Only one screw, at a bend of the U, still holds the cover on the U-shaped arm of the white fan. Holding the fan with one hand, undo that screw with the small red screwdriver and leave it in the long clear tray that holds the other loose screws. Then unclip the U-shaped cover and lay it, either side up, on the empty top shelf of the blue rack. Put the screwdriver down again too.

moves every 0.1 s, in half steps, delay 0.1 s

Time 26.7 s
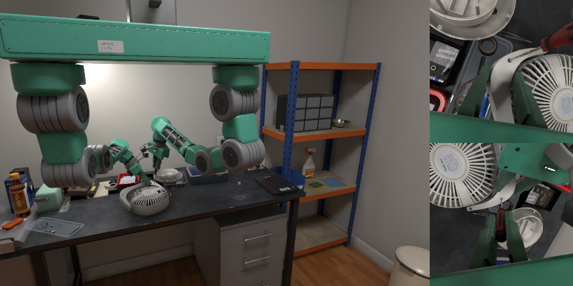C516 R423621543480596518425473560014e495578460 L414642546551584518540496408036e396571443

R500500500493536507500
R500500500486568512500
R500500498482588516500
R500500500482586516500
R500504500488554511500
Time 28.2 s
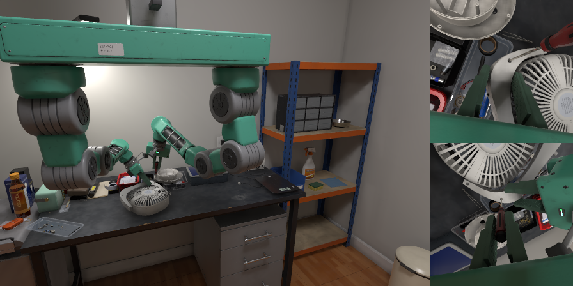C516 R423621543480596518403483480014e495580460 L414642546551584518540496408036e396572443

R498504500527376478500
R498504500525376477500
R498504500525376479500
R498504500525376479500
R498504500527374480500
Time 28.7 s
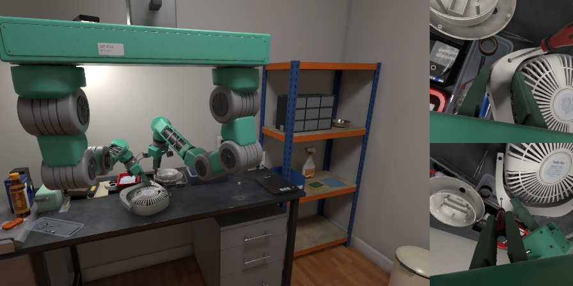C516 R423621543480596518472512405014e495582461 L414642546551584518540496408036e396572442

R498504500525376479500
R498504500527374478500
R498504500527376478500
R498504498525376479500
R498504500525374479500
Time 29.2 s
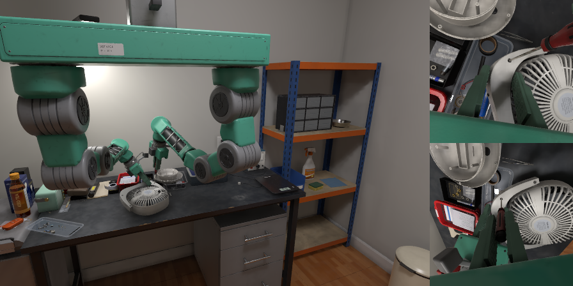C516 R423621543480596519572527436014e494585461 L414642546551584518540496408036e396572442

R498504500525374477500
R498504498525376477500
R498504498525376479500
R498504498525376479500
R498504498523384479500
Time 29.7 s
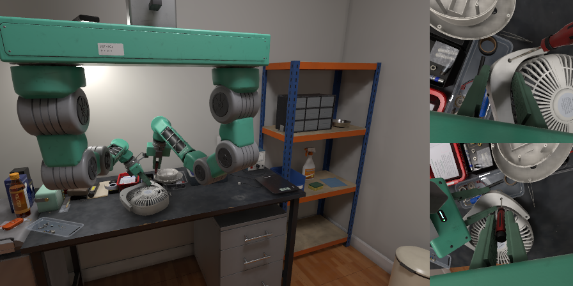C516 R423621543480596518592512539014e494587462 L414642546551584518540496408036e396572442

R498504498516422486500
R500504500507466495500
R500504500
hold
hold
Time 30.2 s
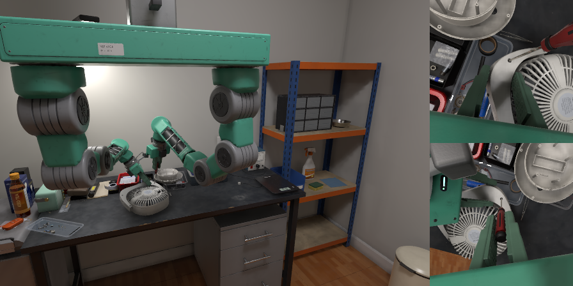C516 R423621543480596519567500575014e494588462 L414642546551584518540496408036e396572443

R500502498
R500500498498506502500
R500500498489544509500
R498500500479588517500
R498502500473614520500
R500502500473622522500
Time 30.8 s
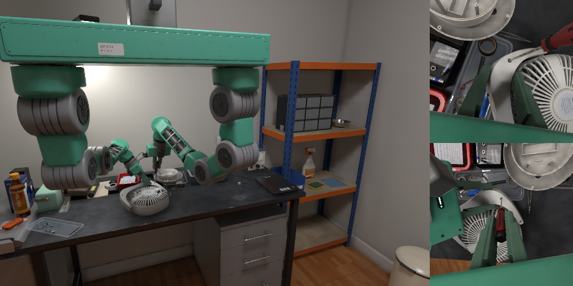C516 R423621543480596519590511542014e494588462 L414642546551584518539496408036e396572443

R500500498473622522500
R500500498473620522500
R498502500473620522500
R498500500473620522500
R498500500473620522500
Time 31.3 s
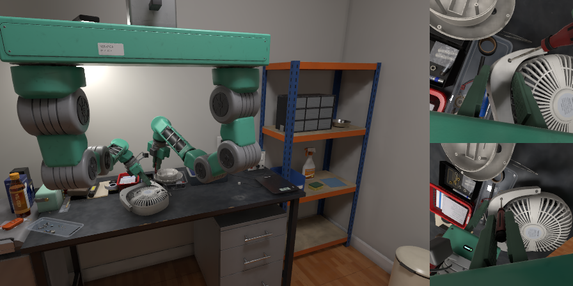C516 R423621543480596518574527438014e494585461 L414642546551584518540496408036e396572443

R498500498473620522500
R498500500472622524500
R498500500474622525500
R500500500474622525500
R500500500473622522500
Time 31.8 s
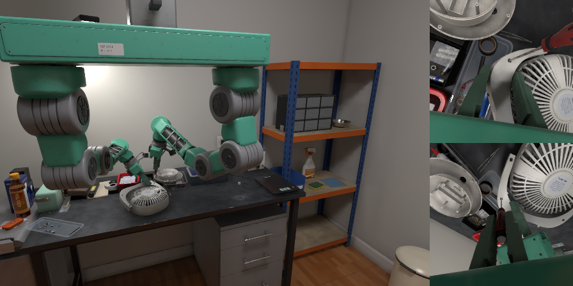C516 R423621542480596518475513404014e495582461 L414642546551584518540496408036e396572443

R500502500472622524500
R498500500475620523500
R498500500475620523500
R498500500475620523500
R500500502472622524500
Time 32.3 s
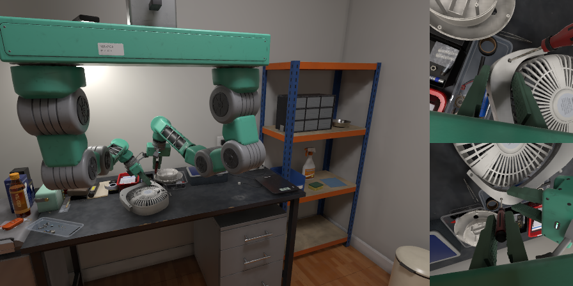C516 R423621542480596518404485476014e495578460 L414642546551584518540496408036e396572443

R500500500472622524500
R500500500475622523500
R500502500475620521500
R500502500473620522500
R500502500475614521500
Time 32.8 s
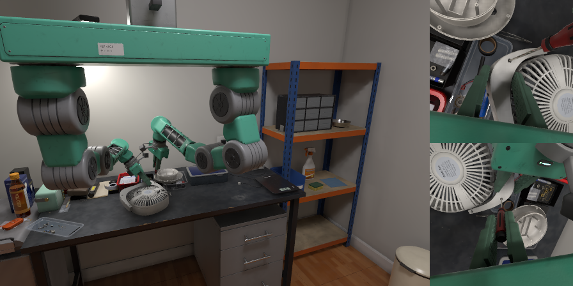C516 R423621542480596518440473575014e496575460 L414642546551584518540496408036e396572443

R500504500484574514500
R498506500495524503500
R498506502509458493500
R498506500519408482500
R500506500525384479500
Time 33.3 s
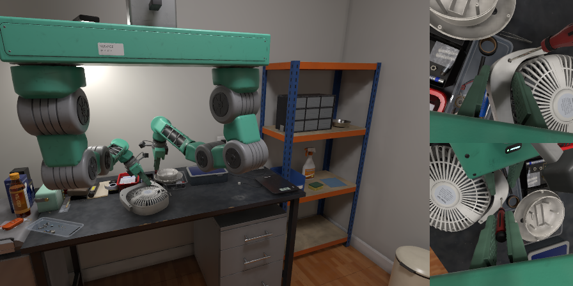C516 R423621543479596518460475588014e496573459 L414642546551584518540496408036e396572443

R500506500527376478500
R500506500525376477500
R500506500525374477500
R500506500527376478500
R500506500527374478500
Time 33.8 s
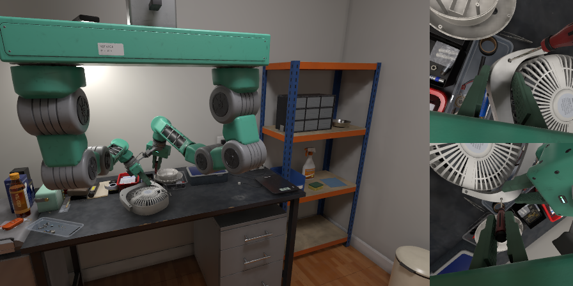C516 R423621543480596518402479502014e496576460 L414642546551584518540496408036e396572443

R498504500527376478500
R498506502525376477500
R498506500527374478500
R498506500527374480500
R498506500527374480500
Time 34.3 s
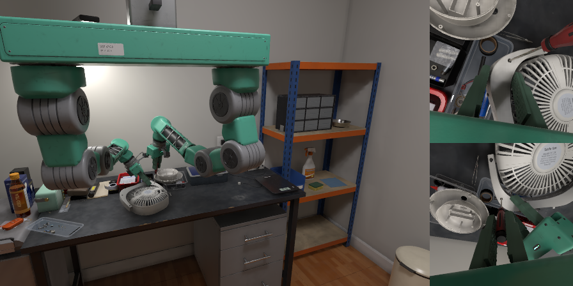C516 R423621543480596518452507412014e495579460 L414642546551584518540496408036e396572442

R498506500525376479500
R498506500525376477500
R498506498527374478500
R498506498527376480500
R498506498525376479500
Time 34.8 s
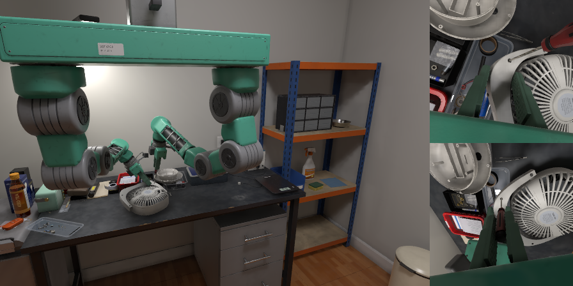C516 R423621543480596519555527421014e495582461 L414642546551584518540496408036e396572443

R498506498525374477500
R498506498525376477500
R498506498525374477500
R498506498525374477500
R500506498525374477500
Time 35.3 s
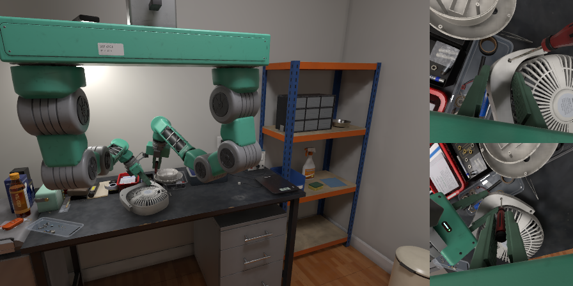C516 R423621543480596519597517518014e495584461 L414642546551584518540496408036e396572443

R500506498523382479500
R500506498514424486500
hold
R500506500500492498500
R500506500500496500500
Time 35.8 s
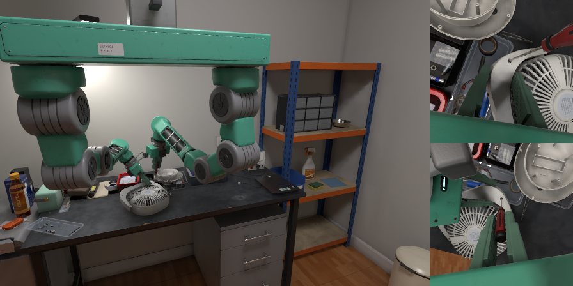C516 R423621543480596519567500574014e494586461 L414642546551584518540496408036e396572443

hold
hold
R500504498
R500500498498506502500
R500500498489546509500
R500500500479588517500
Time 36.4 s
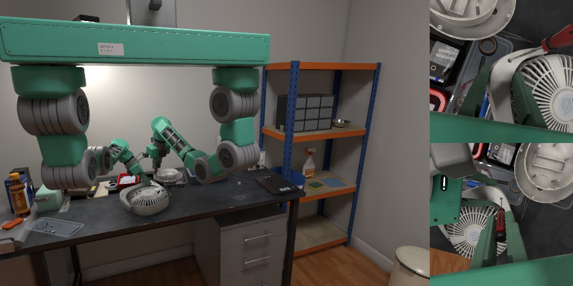C516 R423621543479596519568500573014e494586461 L414642546551584518540496408036e396572443

R498500500475614521500
R498502500473620522500
R498502500473622522500
R500502498473622522500
R500500498475620523500
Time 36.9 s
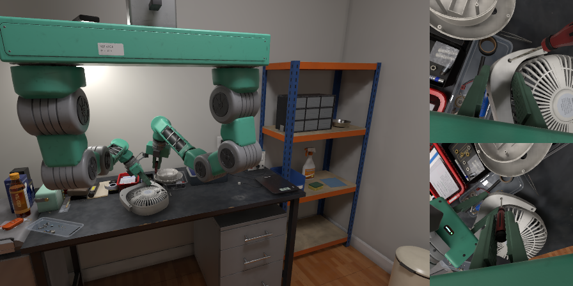C516 R423621543480596518597523487014e495583461 L414642546551584518540496408036e396572443

R498500498475620523500
R498500500472620524500
R498500500472622524500
R498500500472622524500
R498500500473620522500
